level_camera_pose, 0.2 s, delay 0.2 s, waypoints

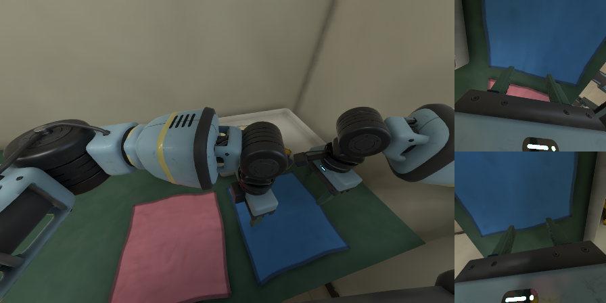R 241 383 232, -2 100 3, -28 -3 96, 63. L 55 380 177, 0 100 2, 29 1 -96, 64. Base. Head -5 45. Camera 442, 0 71 71, 100 0 0
R560596308498600503472497596063 L514595294500600502529501404064 B500500500 E500500

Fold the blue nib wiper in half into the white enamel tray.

R561600305499600502472498596063 L514599291500600500529500404064 E501500
